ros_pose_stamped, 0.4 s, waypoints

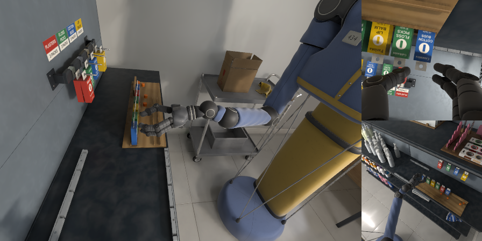R 918 -93 131, 96 -13 -26, 11 99 -11, 54, tips 0 -39 176, 15 38 178, -15 37 178. Base. Camera 974 444 583, -29 -73 -63, -96 25 14
pose: {position: {x: 0.9184, y: -0.0934, z: 0.1307}, orientation: {x: 0.011, y: 0.793, z: -0.076, w: 0.604}}
gripper: {position: 0.0540}
thumb: {thumb_x: 0.0000, thumb_y: -0.0388, thumb_z: 0.1764}
index: {index_x: 0.0152, index_y: 0.0380, index_z: 0.1777}
middle: {middle_x: -0.0152, middle_y: 0.0373, middle_z: 0.1777}
base: {forward: 0.0000, left: 0.0000, turn_left: 0.000}

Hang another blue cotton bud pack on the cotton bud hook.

pose: {position: {x: 0.9528, y: -0.0971, z: 0.1151}, orientation: {x: 0.010, y: 0.793, z: -0.075, w: 0.604}}
gripper: {position: 0.0535}
thumb: {thumb_x: 0.0000, thumb_y: -0.0385, thumb_z: 0.1763}
index: {index_x: 0.0152, index_y: 0.0380, index_z: 0.1776}
middle: {middle_x: -0.0152, middle_y: 0.0375, middle_z: 0.1777}
base: {forward: 0.0000, left: -0.0001, turn_left: 0.000}
